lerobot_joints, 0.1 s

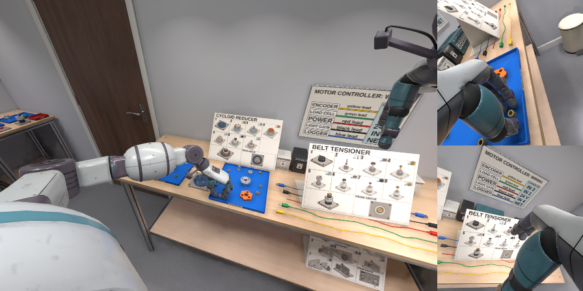R joints 98 22 -50 106 51 -115 60, 694 0 483, 0 0 -100, 100 0 0, 119, tips 21 -13 152, 30 130 154, 6 130 155. L joints 30 71 -27 101 95 -50 -43, 595 441 26, 2 -2 -100, -63 78 -3, 19, tips 22 -38 153, 33 -78 155, 9 -77 154. Torso joints 520. Camera 153 59 666, 64 56 -53, 66 -75 0
{"right_j1.pos": 98.2, "right_j2.pos": 21.6, "right_j3.pos": -49.7, "right_j4.pos": 106.0, "right_j5.pos": 50.8, "right_j6.pos": -115.0, "right_j7.pos": 59.9, "right_grip.pos": 100, "right_thumb_x.pos": 21.3, "right_thumb_y.pos": -13.5, "right_thumb_z.pos": 151.9, "right_index_x.pos": 30.0, "right_index_y.pos": 129.6, "right_index_z.pos": 153.6, "right_middle_x.pos": 5.7, "right_middle_y.pos": 130.3, "right_middle_z.pos": 154.5, "left_j1.pos": 30.4, "left_j2.pos": 70.8, "left_j3.pos": -26.7, "left_j4.pos": 100.6, "left_j5.pos": 94.9, "left_j6.pos": -50.5, "left_j7.pos": -43.4, "left_grip.pos": 16, "left_thumb_x.pos": 21.5, "left_thumb_y.pos": -38.0, "left_thumb_z.pos": 152.8, "left_index_x.pos": 33.2, "left_index_y.pos": -77.8, "left_index_z.pos": 154.7, "left_middle_x.pos": 8.6, "left_middle_y.pos": -77.5, "left_middle_z.pos": 153.9, "t1.pos": 520.0}

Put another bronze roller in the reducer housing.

{"right_j1.pos": 98.2, "right_j2.pos": 21.6, "right_j3.pos": -49.7, "right_j4.pos": 106.0, "right_j5.pos": 50.8, "right_j6.pos": -114.9, "right_j7.pos": 59.9, "right_grip.pos": 100, "right_thumb_x.pos": 21.3, "right_thumb_y.pos": -13.4, "right_thumb_z.pos": 152.0, "right_index_x.pos": 30.0, "right_index_y.pos": 129.5, "right_index_z.pos": 153.6, "right_middle_x.pos": 5.7, "right_middle_y.pos": 130.2, "right_middle_z.pos": 154.5, "left_j1.pos": 30.4, "left_j2.pos": 70.8, "left_j3.pos": -26.7, "left_j4.pos": 100.5, "left_j5.pos": 94.9, "left_j6.pos": -50.5, "left_j7.pos": -43.4, "left_grip.pos": 10, "left_thumb_x.pos": 21.5, "left_thumb_y.pos": -41.0, "left_thumb_z.pos": 153.8, "left_index_x.pos": 33.2, "left_index_y.pos": -72.9, "left_index_z.pos": 154.7, "left_middle_x.pos": 8.6, "left_middle_y.pos": -73.4, "left_middle_z.pos": 154.9, "t1.pos": 520.0}
